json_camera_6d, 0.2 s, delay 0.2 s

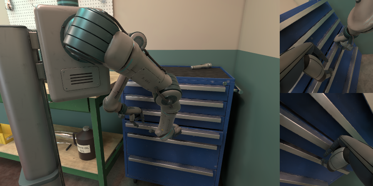R 202 267 1010, 23 75 62, 46 -65 61, 0, tips 15 38 122, 17 58 121, 6 37 87, -8 31 78, -18 32 70. L 1 177 952, 30 85 44, -82 46 -33, 8, tips 14 -29 122, 15 -67 123, 6 -37 87, -8 -32 78, -18 -32 70. Camera 606, -2 -95 -30
{"right": {"position": [0.202, 0.267, 1.010], "rotation": [-0.856, -0.151, 0.495, 0.465, -0.645, 0.606], "gripper": 0.000, "thumb": [0.015, 0.038, 0.122], "index": [0.017, 0.058, 0.121], "middle": [0.006, 0.037, 0.087], "ring": [-0.008, 0.031, 0.078], "little": [-0.018, 0.032, 0.070]}, "left": {"position": [0.001, 0.177, 0.952], "rotation": [0.479, 0.260, -0.839, -0.824, 0.464, -0.327], "gripper": 0.008, "thumb": [0.014, -0.029, 0.122], "index": [0.015, -0.067, 0.123], "middle": [0.006, -0.037, 0.087], "ring": [-0.008, -0.032, 0.078], "little": [-0.018, -0.032, 0.070]}}

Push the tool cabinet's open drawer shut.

{"right": {"position": [0.205, 0.265, 1.020], "rotation": [-0.856, -0.146, 0.497, 0.464, -0.641, 0.611], "gripper": 0.000, "thumb": [0.015, 0.037, 0.121], "index": [0.017, 0.058, 0.121], "middle": [0.006, 0.037, 0.087], "ring": [-0.008, 0.031, 0.077], "little": [-0.018, 0.032, 0.071]}, "left": {"position": [0.001, 0.177, 0.953], "rotation": [0.479, 0.260, -0.839, -0.824, 0.463, -0.327], "gripper": 0.009, "thumb": [0.015, -0.029, 0.122], "index": [0.015, -0.067, 0.123], "middle": [0.006, -0.037, 0.087], "ring": [-0.008, -0.031, 0.078], "little": [-0.018, -0.033, 0.071]}}
